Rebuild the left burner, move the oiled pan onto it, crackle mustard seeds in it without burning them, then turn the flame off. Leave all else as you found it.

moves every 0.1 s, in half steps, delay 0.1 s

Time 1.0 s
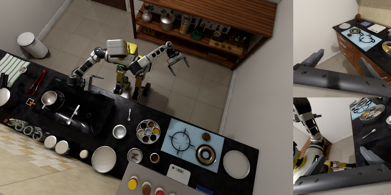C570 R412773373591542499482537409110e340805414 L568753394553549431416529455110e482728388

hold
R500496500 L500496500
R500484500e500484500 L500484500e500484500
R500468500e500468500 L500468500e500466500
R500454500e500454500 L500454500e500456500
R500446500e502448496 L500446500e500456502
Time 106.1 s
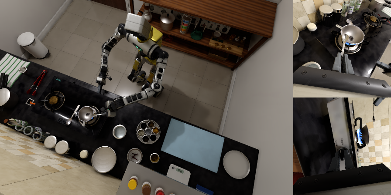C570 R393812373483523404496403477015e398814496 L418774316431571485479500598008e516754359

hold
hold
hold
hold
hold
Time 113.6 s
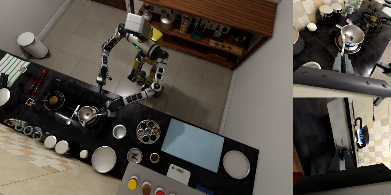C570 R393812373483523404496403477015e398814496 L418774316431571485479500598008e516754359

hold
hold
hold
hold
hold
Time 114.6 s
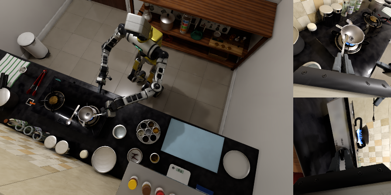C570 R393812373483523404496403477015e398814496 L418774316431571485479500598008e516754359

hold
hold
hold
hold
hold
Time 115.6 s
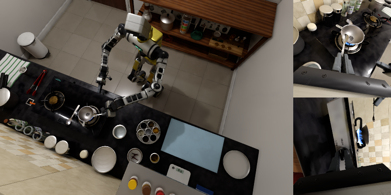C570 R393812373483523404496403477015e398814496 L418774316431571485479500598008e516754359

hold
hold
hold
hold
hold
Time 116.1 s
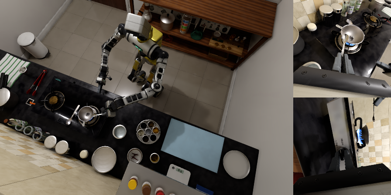C570 R393812373483523404496403477015e398814496 L418774316431571485479500598008e516754359

hold
hold
hold
hold
hold
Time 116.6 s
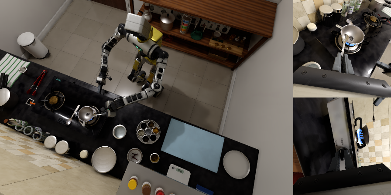C570 R393812373483523404496403477015e398814496 L418774316431571485479500598008e516754359

hold
hold
hold
hold
hold
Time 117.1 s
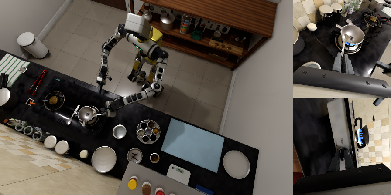C570 R393812373483523404496403477015e398814496 L418774316431571485479500598008e516754359

hold
hold
hold
hold
hold
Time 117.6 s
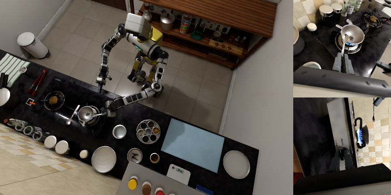C570 R393812373483523404496403477015e398814496 L418774316431571485479500598008e516754359

hold
hold
hold
hold
hold
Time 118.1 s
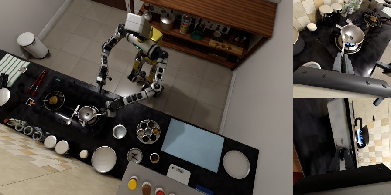C570 R393812373483523404496403477015e398814496 L418774316431571485479500598008e516754359

hold
hold
hold
hold
hold
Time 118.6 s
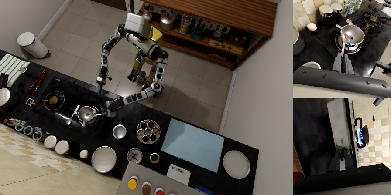C570 R393812373483523404496403477015e398814496 L418774316431571485479500598008e516754359

hold
hold
hold
hold
hold
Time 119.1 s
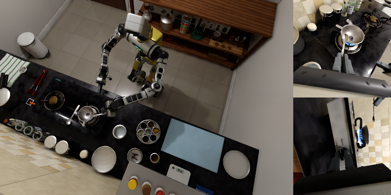C570 R393812373483523404496403477015e398814496 L418774316431571485479500598008e516754359

hold
hold
hold
hold
hold
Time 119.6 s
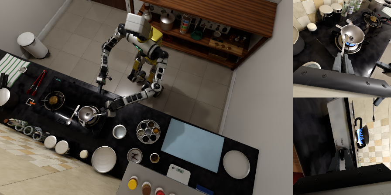C570 R393812373483523404496403477015e398814496 L418774316431571485479500598008e516754359

hold
hold
hold
hold
hold
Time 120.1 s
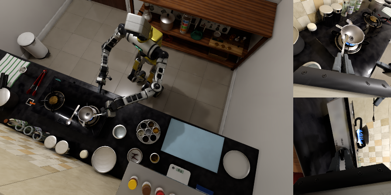C570 R393812373483523404496403477015e398814496 L418774316431571485479500598008e516754359

hold
hold
hold
hold
hold
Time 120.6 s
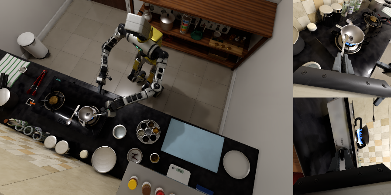C570 R393812373483523404496403477015e398814496 L418774316431571485479500598008e516754359

hold
hold
R508506490499502478500
R508506488496508456500
R508506488494512436500
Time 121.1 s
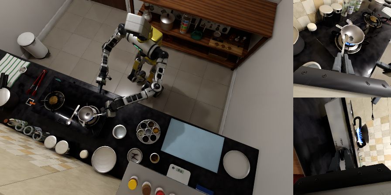C570 R393812373483523404487403479015e399815496 L418774316431571485479500598008e516754359

R508508488491516422500
R508508488491518416500
R508508488491518414500
R508508488491518414507
R510510488491518414500
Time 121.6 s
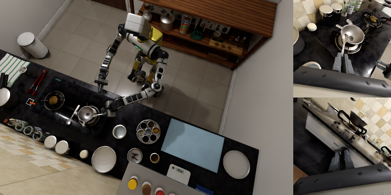C570 R393812373483523404426433497016e410823492 L418774316431571485479500598008e516754359

R507510486491518414500
R507512486491516416500
R509512486491514428500
R509512486496510444500
R509514486501504466500
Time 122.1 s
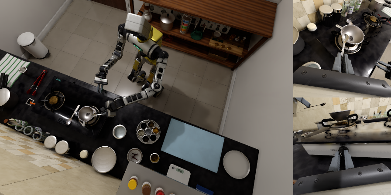C570 R393812373483523404401495516015e425829486 L418774317431571485479500598008e516754359

R509514486501498486507
hold
R509514486504496496500
hold
hold
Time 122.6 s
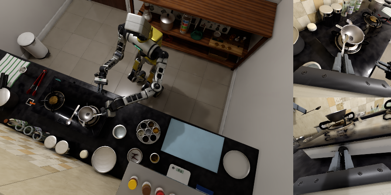C570 R393812373483523404402505519014e428830485 L418774317431571485479500598008e516754359

R511514486504494498520 L508508500500490500500
L516514501500480500500e536494495
L524522501500470500500
L524526503502464500500
L528526505502462500500
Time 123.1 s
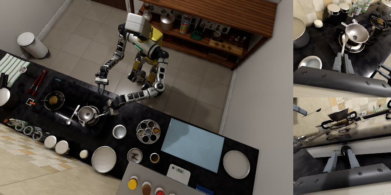C570 R395811372485523404402505517034e429830485 L421776317433571476466500594008e522753358

R494514490 L530524505500462500500
R496512506506498498500 L530526505500462500500
R501508526508498498536 L530526507502460500500
R504494546506498502500 L532524509502460500500
R504478558506498506500 L532518511500462500500
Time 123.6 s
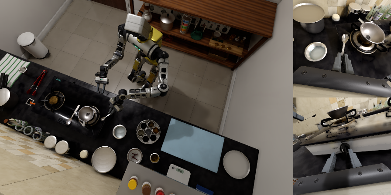C570 R395813374486526404401505516040e428831487 L429783319446571454435500576008e530752357

R492466548512498504500 L534522509500462498500
R479454533518498501500 L534524511500460500500
R471446523520498499500 L535524513500460500500
R469446521520500497500 L535526513502460500500
R467446521522500495500 L537528513502462500500e488500500
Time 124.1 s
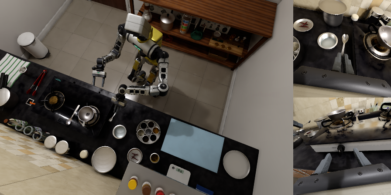C570 R391801386487538409401501515070e419828489 L439789322467570437411500546008e530752357

R469448521520500497500 L541534514500462500500e490500500
R480468513512500498500 L547542518500462498500
R494490504 L551554520500462498500
R500500500502500500500 L551568522500470500500
L551580524500480500500
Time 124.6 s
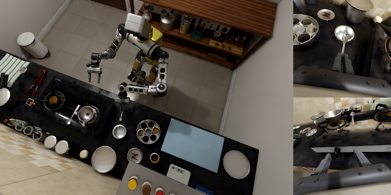C570 R386793390488549414401501515070e409819483 L451800327491571430401500513008e528754357

L549586524500490500500
L543586522
L529572515
L514556507e504516500
L504540502
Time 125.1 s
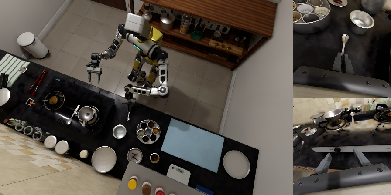C570 R386793390488549414401501515070e409819483 L462821332495570429400500507008e533764356

L500530500
L500518500
hold
hold
hold
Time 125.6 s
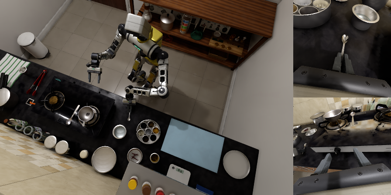C570 R386793390488549414401501515070e409819483 L462825332495570429400499507008e532766357

hold
R500500498
R500502496
hold
hold
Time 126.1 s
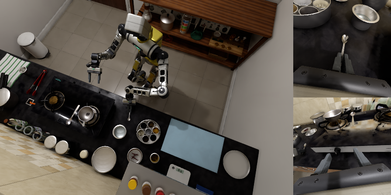C570 R386793389488549414401501515070e409820483 L462825332495570429400500507008e532766357

hold
L500504502502500500516
hold
hold
hold
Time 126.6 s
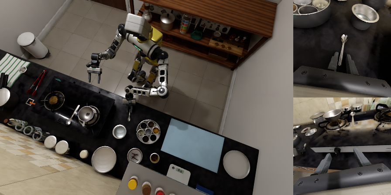C570 R386793389488549414401501515070e409820483 L461825332495570429400499507024e532766357

L504494500502500498540
L504476502502498498540
L500450506500500500516
L499428514
L501418518
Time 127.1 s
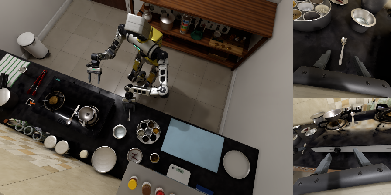C570 R386793389488549414401501515070e409820483 L462818333495571430400500507071e533764356

L501416518
L501424516
L501436514e500468502
L500458510e498474502
hold
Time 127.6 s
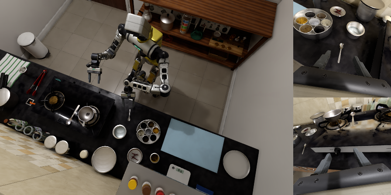C570 R386793389488549414401501515070e409819483 L462799338495571430400500507071e534755357

L500498500
hold
hold
hold
hold
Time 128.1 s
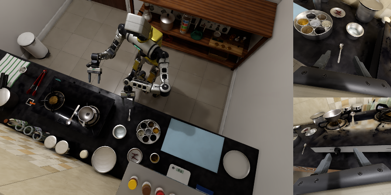C570 R386793389488549414401501515070e409819483 L462798338495571430400500507071e534754357

L498500502
hold
hold
hold
hold
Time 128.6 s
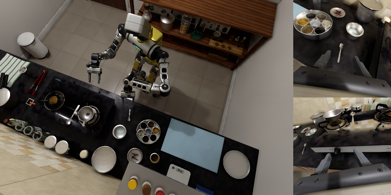C570 R386793389488549414401501515070e409819483 L462798338495571430400500507071e534754357

hold
hold
hold
hold
hold
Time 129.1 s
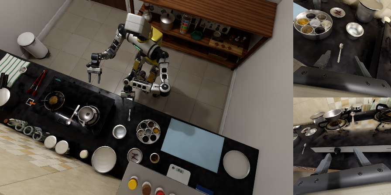C570 R386793389488549414401501515070e409819483 L462798338495571430400500507071e534754357

hold
hold
hold
hold
hold
